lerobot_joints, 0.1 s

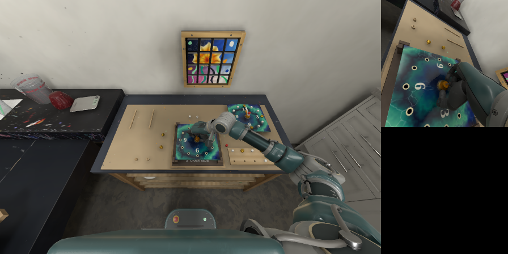R joints 39 43 -58 108 59 -57 -9, 476 -39 859, 1 1 -100, 49 87 1, 18, tips 17 24 106, 17 70 108, 7 44 74, -10 40 66, -21 39 59. Torso joints 742. Base. Head 0 54. Camera 126 -4 1454, 59 0 -81, 0 -100 0
{"j1.pos": 38.6, "j2.pos": 42.9, "j3.pos": -57.9, "j4.pos": 108.1, "j5.pos": 59.3, "j6.pos": -56.5, "j7.pos": -8.5, "grip.pos": 19, "thumb_x.pos": 17.3, "thumb_y.pos": 23.9, "thumb_z.pos": 106.3, "index_x.pos": 17.1, "index_y.pos": 70.1, "index_z.pos": 107.5, "middle_x.pos": 6.6, "middle_y.pos": 43.7, "middle_z.pos": 73.8, "ring_x.pos": -10.1, "ring_y.pos": 40.0, "ring_z.pos": 65.5, "little_x.pos": -21.1, "little_y.pos": 38.7, "little_z.pos": 59.1, "t1.pos": 741.7, "forward.pos": 0.0, "left.pos": 0.0, "turn_left.pos": 0.0, "pan.pos": -0.1, "tilt.pos": 53.9}

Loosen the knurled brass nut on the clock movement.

{"j1.pos": 38.6, "j2.pos": 42.9, "j3.pos": -58.0, "j4.pos": 108.1, "j5.pos": 59.4, "j6.pos": -56.5, "j7.pos": -8.8, "grip.pos": 15, "thumb_x.pos": 17.3, "thumb_y.pos": 26.9, "thumb_z.pos": 106.3, "index_x.pos": 17.1, "index_y.pos": 67.1, "index_z.pos": 107.5, "middle_x.pos": 6.6, "middle_y.pos": 43.7, "middle_z.pos": 73.9, "ring_x.pos": -10.1, "ring_y.pos": 39.9, "ring_z.pos": 66.3, "little_x.pos": -20.8, "little_y.pos": 38.7, "little_z.pos": 59.4, "t1.pos": 741.7, "forward.pos": 0.1, "left.pos": 0.1, "turn_left.pos": 0.0, "pan.pos": 0.0, "tilt.pos": 53.9}
